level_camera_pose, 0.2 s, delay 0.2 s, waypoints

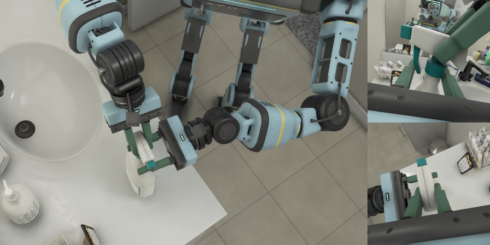R 6 975 357, 22 84 -49, -91 0 -41, 24. L -1 1022 343, -91 1 -42, -42 0 91, 48. Camera 1262, 9 92 39, 100 -10 0
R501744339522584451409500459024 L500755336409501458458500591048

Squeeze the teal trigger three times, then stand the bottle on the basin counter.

R501743339522585451409500459001 L500755336409500458458501591074
